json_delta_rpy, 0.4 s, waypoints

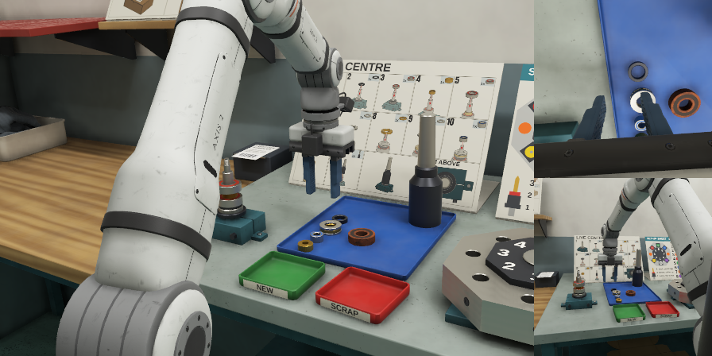R 637 157 73, 0 0 -100, 5 -100 0, 41. Base. Camera -217 -379 446, 75 58 -32, 60 -80 -6

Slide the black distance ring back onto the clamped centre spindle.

{"arm": {"position": {"x": 20.8, "y": -23.5, "z": -28.4}, "rotation": {"roll": -0.1, "pitch": -0.2, "yaw": 0.0}}}
